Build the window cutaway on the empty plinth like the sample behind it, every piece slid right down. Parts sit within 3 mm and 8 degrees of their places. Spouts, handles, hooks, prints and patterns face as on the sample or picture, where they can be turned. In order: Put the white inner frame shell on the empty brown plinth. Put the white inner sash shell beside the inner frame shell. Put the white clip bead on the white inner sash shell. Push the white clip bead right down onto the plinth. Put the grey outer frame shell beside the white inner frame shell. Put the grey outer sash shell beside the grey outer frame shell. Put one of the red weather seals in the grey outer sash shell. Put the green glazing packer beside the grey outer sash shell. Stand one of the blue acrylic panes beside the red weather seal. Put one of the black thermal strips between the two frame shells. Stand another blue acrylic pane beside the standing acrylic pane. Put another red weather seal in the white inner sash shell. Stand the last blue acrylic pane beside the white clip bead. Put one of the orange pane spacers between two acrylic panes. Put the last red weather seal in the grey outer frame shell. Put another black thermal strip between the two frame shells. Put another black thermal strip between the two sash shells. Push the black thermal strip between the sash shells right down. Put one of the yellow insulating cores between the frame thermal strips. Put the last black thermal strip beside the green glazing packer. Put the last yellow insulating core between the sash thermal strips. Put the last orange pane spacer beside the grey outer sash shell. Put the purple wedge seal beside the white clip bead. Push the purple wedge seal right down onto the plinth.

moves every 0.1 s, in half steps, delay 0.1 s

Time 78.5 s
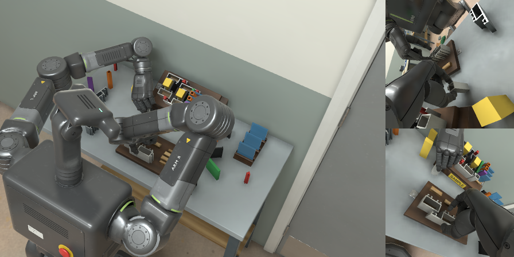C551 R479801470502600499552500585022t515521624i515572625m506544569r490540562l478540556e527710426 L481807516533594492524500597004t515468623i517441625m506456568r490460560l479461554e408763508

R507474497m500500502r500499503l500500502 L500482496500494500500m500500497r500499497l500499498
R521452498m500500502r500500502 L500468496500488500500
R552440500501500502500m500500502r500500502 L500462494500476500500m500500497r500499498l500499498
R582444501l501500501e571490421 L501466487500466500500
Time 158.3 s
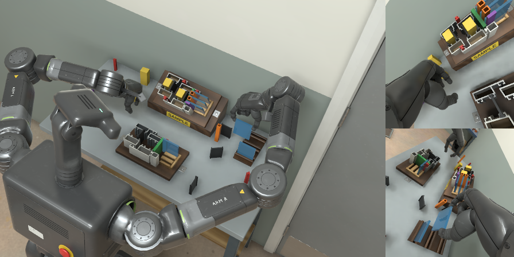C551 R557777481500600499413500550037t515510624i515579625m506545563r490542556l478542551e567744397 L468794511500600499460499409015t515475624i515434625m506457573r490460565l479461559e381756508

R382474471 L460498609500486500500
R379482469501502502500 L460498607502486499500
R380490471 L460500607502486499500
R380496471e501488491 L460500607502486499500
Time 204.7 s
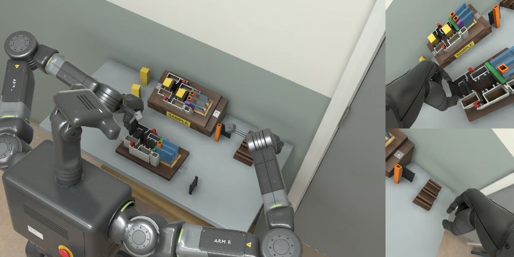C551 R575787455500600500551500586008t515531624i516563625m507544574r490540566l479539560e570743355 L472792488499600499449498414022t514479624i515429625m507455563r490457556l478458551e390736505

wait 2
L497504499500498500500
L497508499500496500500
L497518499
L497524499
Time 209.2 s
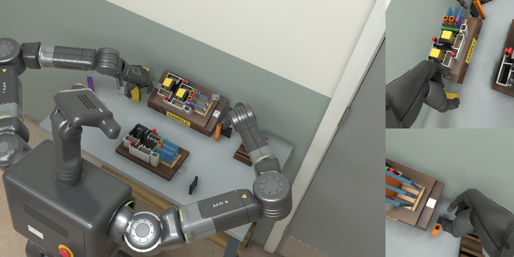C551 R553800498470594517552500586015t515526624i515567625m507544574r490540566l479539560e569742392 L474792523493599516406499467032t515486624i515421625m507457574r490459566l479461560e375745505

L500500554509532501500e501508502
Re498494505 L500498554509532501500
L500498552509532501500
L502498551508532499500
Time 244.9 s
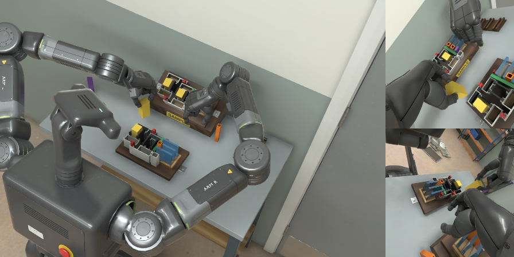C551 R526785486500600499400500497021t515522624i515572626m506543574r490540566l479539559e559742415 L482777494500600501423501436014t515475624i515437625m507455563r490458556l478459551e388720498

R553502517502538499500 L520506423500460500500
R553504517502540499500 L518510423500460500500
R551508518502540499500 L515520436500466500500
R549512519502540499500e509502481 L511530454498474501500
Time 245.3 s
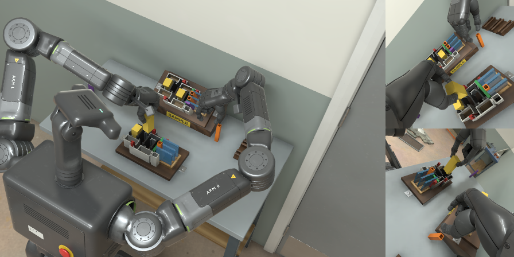C551 R537786490500600500403500524021t515522624i515572626m506543574r490540566l479539559e561743411 L486779479500600501442501418014t515475624i515437625m507455563r490458556l478459551e404712492

R541520516500536500500e507502486 L505528476498484501500
R528528510500528500500 L501516491
R513528505500518500500
hold
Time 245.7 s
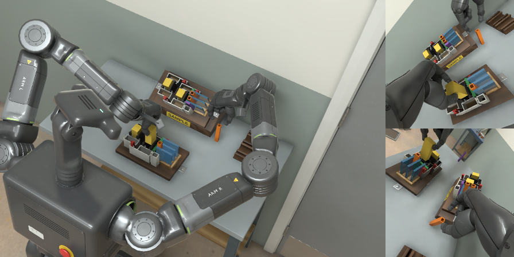C551 R545791492499600499411500545021t515522624i515572626m506543574r490540566l479539559e563745408 L488784475499600501451500413014t515475624i515437625m507455563r490458556l478459551e410711491

hold
R497496497501500497500
hold
hold
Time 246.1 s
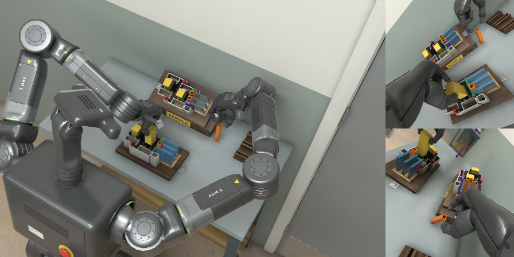C551 R545792493500600500412500547021t515522624i515572626m506543574r490540566l479539559e563745408 L488784475499600500450500413014t515475624i515437625m507455563r490458556l478459551e410711491

hold
hold
R496496500 L496498502
R494496500 L494498502
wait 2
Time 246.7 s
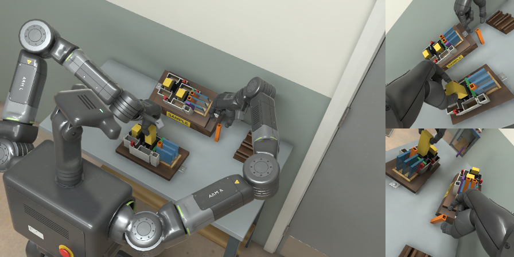C551 R545792493500600500412500547021t515522624i515572626m506543574r490540566l479539559e563745408 L487784475499600500450500413014t515475624i515437625m507455563r490458556l478459551e409712491

hold
L497502499
L497504499
L497508499
L497508499
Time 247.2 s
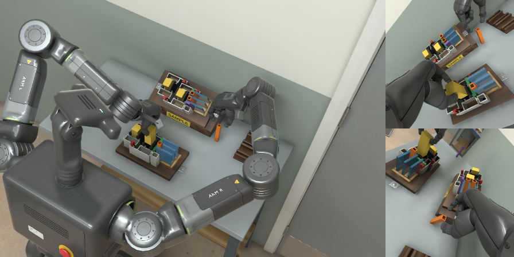C551 R545792493500600500412500547021t515522624i515572626m506543574r490540566l479539559e563745408 L487785475499600500451500413014t515475624i515437625m507455563r490458556l478459551e410712492

hold
hold
hold
L497500499502500499500
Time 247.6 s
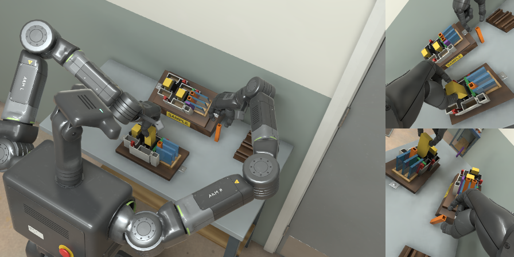C551 R545792493500600500412500547021t515522624i515572626m506543574r490540566l479539559e563745408 L487786475499600500451500413014t515475624i515437625m507455563r490458556l478459551e410712492

L497504497504500498500
L497510497
L497516497
L497518499
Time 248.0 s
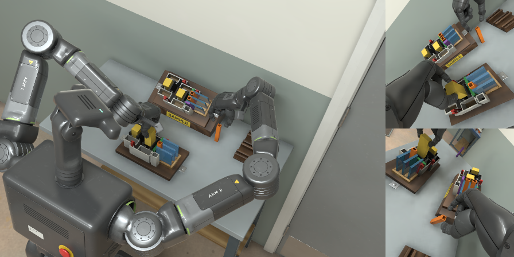C551 R545792493500600500412500547021t515522624i515572626m506543574r490540566l479539559e563745408 L487787475500600502450502413014t515475624i515437625m507455563r490458556l478459551e411713492

L498516501
hold
hold
hold
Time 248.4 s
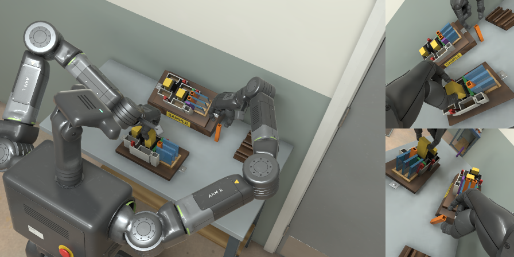C551 R545792493500600500412500547021t515522624i515572626m506543574r490540566l479539559e563745408 L487789475500600502450502413014t515475624i515437625m507455563r490458556l478459551e412714492

L498504501
L498508501498500501500
L498518501
L498526501e510508503
L498532501
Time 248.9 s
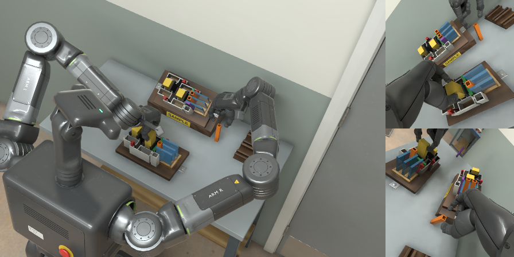C551 R545792493500600500412500547021t515522624i515572626m506543574r490540566l479539559e563745408 L487792475499600501450501413014t515475624i515437625m507455563r490458556l478459551e413715493

L498532501
L497532499
L497530499
L497522499
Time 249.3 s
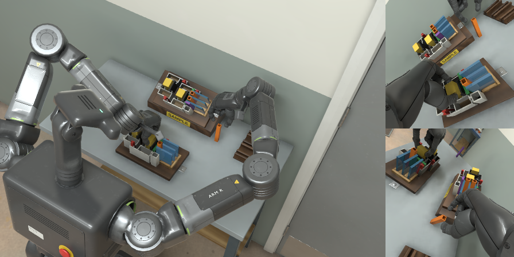C551 R545792493500600500412500547021t515522624i515572626m506543574r490540566l479539559e563745408 L487798475499600501450501413014t515475624i515437625m507455563r490458556l478459551e415717494

hold
hold
R498510501t500504500i500496500 L497500499t501487497i502513496
R498520501t500509500i500491500 Lt500496499i501504499
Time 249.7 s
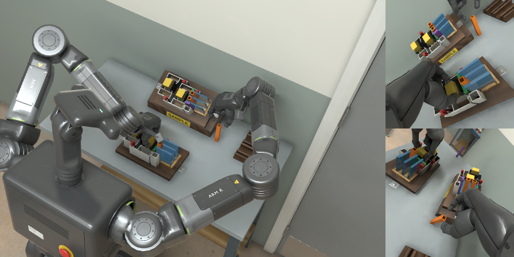C551 R545792493500600500412500547020t515522624i515571626m506543574r490540566l479539559e563745408 L487799475499600501450501413014t515475624i515437625m507455563r490458556l478459551e416718494

R497528499t500513500i501487500 L497500497t500501500i500499500
R497526499500498500500t500503499i500496499 L495498498t500501500i500499500
R497518497t500507498i501492498m500500498r500500499l500500499 L495492498t500502500i500499500
Rt500503500i500497500m500501500r500500501l500500501 L497482499t500502500i500498500
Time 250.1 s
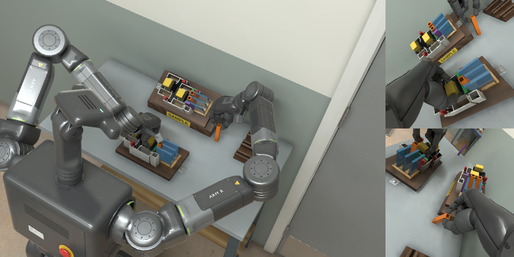C551 R545798493500600500411500546006t515532624i516561625m506544574r490540566l479539559e564748408 L487799475499600501450501413017t515477624i515434626m507455563r490458556l478459551e415718494

Rt500501501m500500501 L497472499t500505500i500494500m500500502r500501501l500501501
R497496499t500498500i500501500m500500501l500500501 L497466499t500503500i500493500m500501505r500503503l501502503
Rt501503499i501496498m500500498r500500498l501500498 L497474499t500501500i500495500m500500506r500502506l501502505
Rt501508497i501492496m500500497r500500497 Lt500499500m500500506
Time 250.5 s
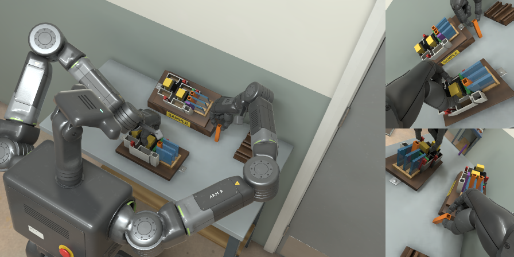C551 R545798493500600500411500546004t515532624i516559625m506544574r490540566l478539560e564748408 L487793475500600501450501413023t515480624i515428626m507456568r490460559l479461554e413716493

Rt501512497i502489497m500500497r500500497l501500497 Lm500500506r500500503
Rm500500497r500500497l501500497 Lr500500502l500500502
Rm500500497r500500497 Li500501500r500500502
R496486500m500500497r500500497l501500498 L490494508500504500500t500502500i500499500m500500501r500500502l500500502
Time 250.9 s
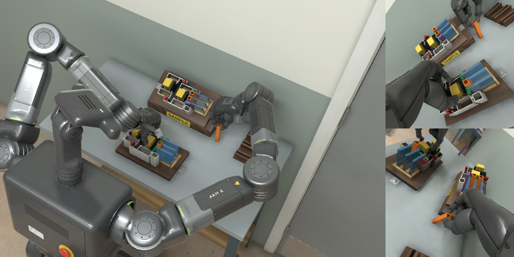C551 R545798493500600500411500546002t515534624i517558625m506544570r490540562l479539556e564748408 L487793475499600501450501413022t515479624i515427626m507456573r490460563l479461557e413716493

R496466500t501509497m500500497r500500497l500500498 L479482522500510500500r500500502
R485438495500502500500m500500497l500500498e496468495 L457476543500520500500r500500502l500500502e411502519
R467418488i501490496m500500497r500501497l500500498e497454486 L436478565499532498500i500499500e370520525
R443414478499504498500 L421486582499540498500e341538524
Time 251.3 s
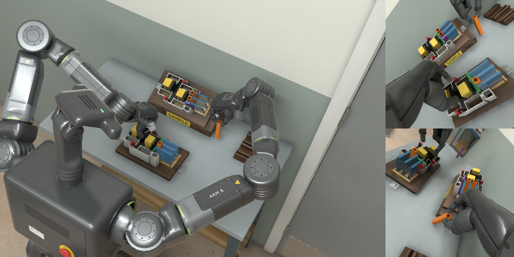C551 R542788492500600500412500547002t515534624i517557625m506544566r490540559l479539553e563743407 L481790482499600501440501420025t515481624i515426626m507456574r490460566l478461559e398716496

R422424469t501510497m500500497l500501498 L417490588500542500500
R409440462499504498500 L419492587500542500500
R402454456499502498500m500501498r499501499 L419494587500542500500
R399466455499504498500e495462478 L421496586500542500500
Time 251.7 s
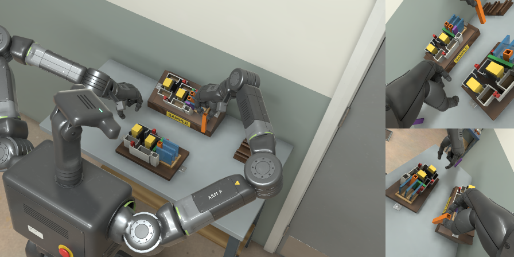C551 R526776485502600499413502549002t515534624i516557625m506544564r490541557l479540552e563735401 L465789500500600501420500440025t515481624i515426626m507456574r490460566l478461559e367728498

R395476454l500501499e492462481 L419498587500542500500
R395484454500504500500m500500499r500501499e490464487 L419496587500544500500
R397494456500502500500e488470496 L419498587500544500500
R413502462500502500500 L422496588503544501500
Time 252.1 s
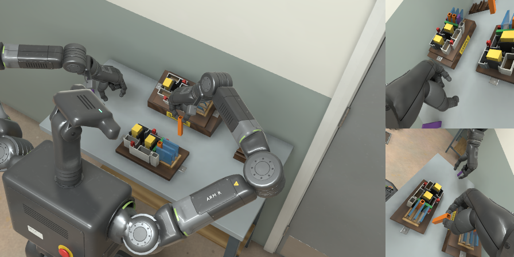C551 R506773477503600499414503551003t515534624i516557625m506545563r490542556l478541551e562727398 L449789517501600500406500465025t515481624i515426626m507456574r490460566l478461560e349740493

R438514471 L422500588503544501500
R467518483500502500500 L423502586501542502500
L423502586500542500500e502514504
R498502496 L436506570502536499500
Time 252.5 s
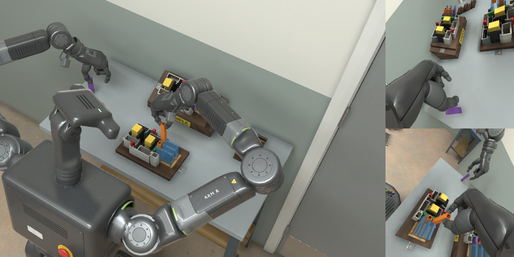C551 R497776473504600499415504552002t515534624i516557625m506545562r490542556l478541551e560726399 L433789535500600499400500492025t515481624i515426626m507456574r490460566l478461560e346746492

L453514549503528501500
L474516526503516501500
L489510511501508502500
hold
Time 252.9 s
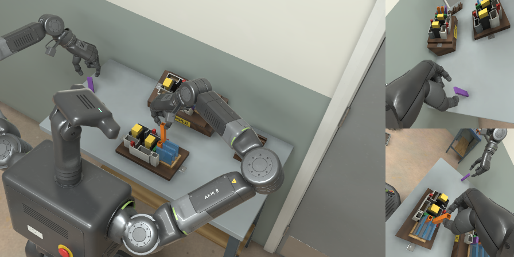C551 R497776473503600499415503552002t515534624i516557625m506545562r490542556l478541551e561726399 L426792542501600500400501505025t515481624i515426626m507456574r490460566l478461560e347747493

hold
hold
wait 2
R503498497 L503496497
L505496496
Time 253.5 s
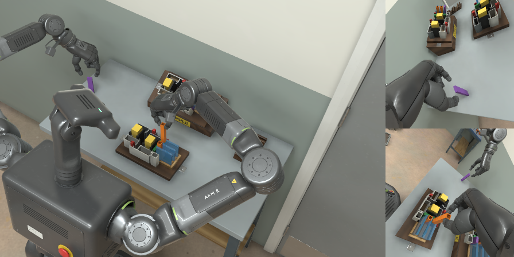C551 R497776473503600499415503552002t515534624i516557625m506545562r490542556l478541551e561726399 L426792542500600500400500506025t515481624i515426626m507456574r490460566l478461560e347747493

R503500497
hold
hold
hold
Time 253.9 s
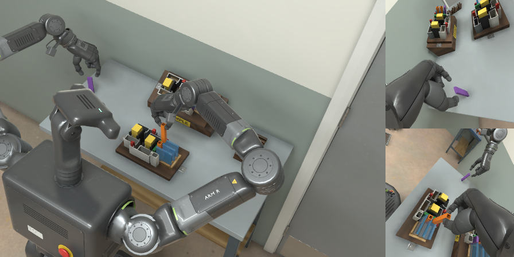C551 R497776473503600499415503552002t515534624i516557625m506545562r490542556l478541551e561726399 L427792542500600500400500506025t515481624i515426626m507456574r490460566l478461560e348747493

R503500497502504504500
R503502497503506507500
R503506497503506507500
R501508497
R501506497
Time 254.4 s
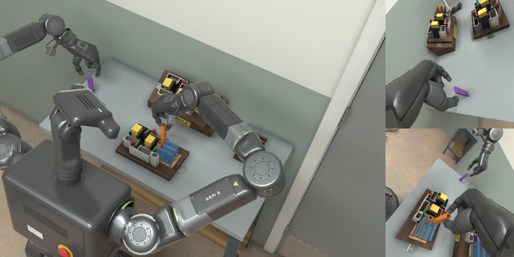C551 R497777473500600501416499555002t515534624i516557625m506545562r490542556l478541551e562728397 L427792542500600500400500506025t515481624i515426626m507456574r490460566l478461560e348747493

hold
hold
hold
R501510497
R501522497
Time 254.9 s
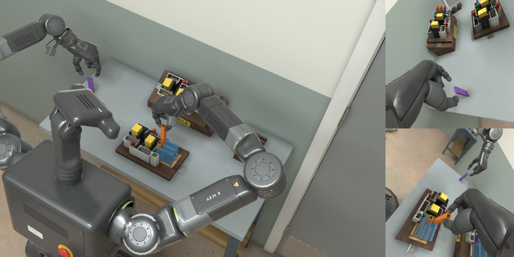C551 R497778473500600501416499555002t515534624i516557625m506545562r490542556l478541551e562728397 L427792542500600500400500506025t515481624i515426626m507456574r490460566l478461560e348747493

R501532497
R501530497
R500530496
R500530496e503506501
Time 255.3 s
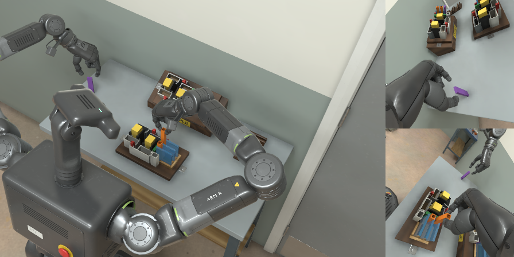C551 R498784473500600500416500555002t515534624i516557625m506545562r490542556l478541551e563731398 L427792542500600500400500506025t515481624i515426626m507456574r490460566l478461560e348747493

R501532497
R501530497
R501524497
R501518497
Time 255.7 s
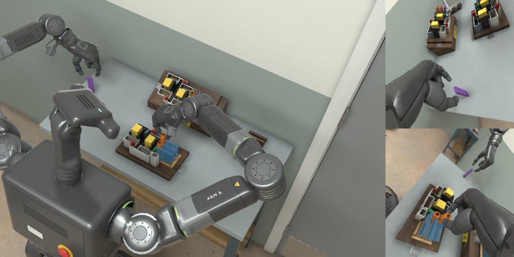C551 R497790473500600500416499555002t515534624i516557625m506545562r490542556l478541551e564733399 L427792542500600500400500506025t515481624i515426626m507456574r490460566l478461560e348747493

R501518497
R499520498
R500514496
Rt502510497i501491497r500501499l500501500
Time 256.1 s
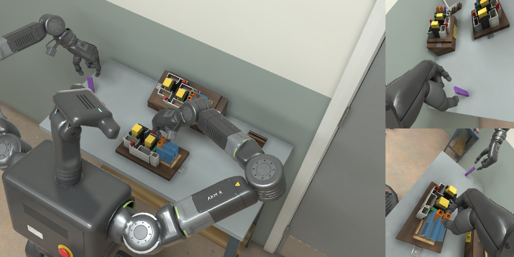C551 R497794473500600500416499555002t515534624i516557625m506545562r490542556l478541551e564734399 L427792542500600500400500506025t515481624i515426626m507456574r490460566l478461560e348747493

hold
hold
Rt501505499i501495499 L501508497t501495501i500506500
R502498499t500499500i500499500r500499500l500499500 L500518496t500489500i500512500
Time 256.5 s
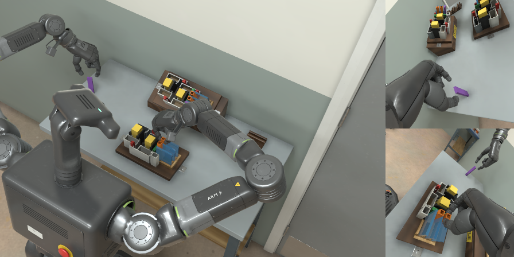C551 R497794473500600501416499555003t515534624i516557625m506545562r490543556l478542551e564734399 L427793542500600500400500506024t515480624i515427626m507456574r490460566l478461560e348747493

Ri500501500 L500526496t500488500i500513500
R501498497t500498500 L499524498t500498499i500503499
R500492496t500498500i500502500 L499516498t501494499i501507498m500500499r500500499l501500499
R501482497t500498500i500502500 Lt500497500i500502500m499500501r500500501l501500500
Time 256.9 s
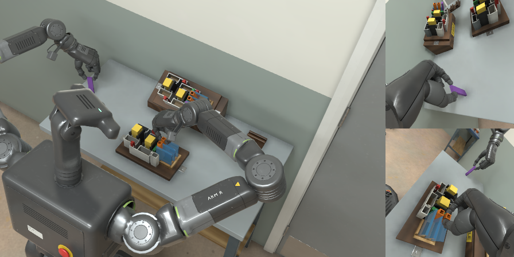C551 R498794473500600500416499555006t515531624i516559625m506545562r490542556l478541551e564734399 L427798542500600500400500506009t515471624i515437625m507456574r490460566l478461559e347749493

R501472497 Lt500498501
R501466497i499503500m500500502r500499502l501499503e496484495 Lt500501500m500500501
R501476497i499503500m500499507r500499506 Lt501496498i501506497m500500498r500499498l500500499
R501488497i499503500m500499505r500499505l501499506 Lt501490497i502510496m500500497r500500497l500500497
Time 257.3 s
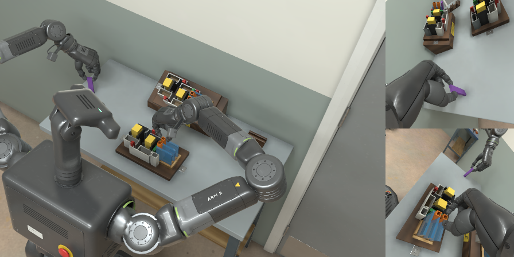C551 R498789473500600501416499555008t515530624i515562625m507544565r490541558l478540553e564732398 L427798542500600500400500506007t515470624i516440625m506456574r490460566l479461559e347749493

Rt500499500m500499508l500499504 Lt501489496m500500497r500500497l501500497
Ri500501500r500500505 Lt501488497i502509497m500500497r500500497
Rm500500505l500500502 Li501509497m500500497r500500497l501499497
Li501510497m500500497r500500497
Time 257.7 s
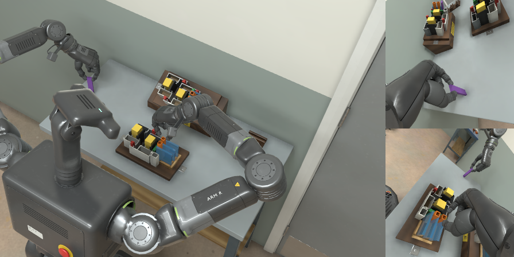C551 R498789473500600501416499555010t515530624i515564625m507543573r490540564l478539557e564732398 L427798542500600500400500506005t515469624i516440624m506456570r490460562l479461556e347749493

Rl501500502 Lm500500497r500500497l500500498
Rr500500501 Lm500500497r500500497l500500498
hold
R505496496l500500501 L501492497m500500497r500499498l500499498
